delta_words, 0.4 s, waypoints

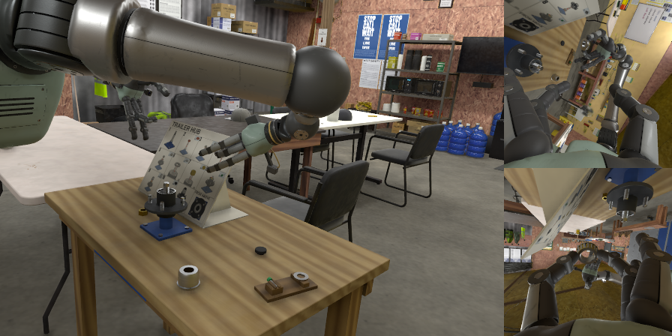R -57 235 1001, -77 43 47, -44 17 -88, 27, tips 0 -24 145, 23 77 145, 0 21 146, -23 78 145. L -246 143 1073, 79 38 -48, 42 -91 -3, 61, tips 0 43 145, 23 -103 129, 0 -36 146, -23 -103 129. Base. Camera 459, 2 27 96, 100 -6 0

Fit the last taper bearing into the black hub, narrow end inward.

R left 52 up 61 near 4 tipnear 6 cw 6 tipleft 28 close 14t500512496i500501500m500481493r500500500 L right 50 down 14 near 33 tipnear 12 ccw 1 tipright 15 close 4t500495500i500500499m500499500r500500499 B500500500
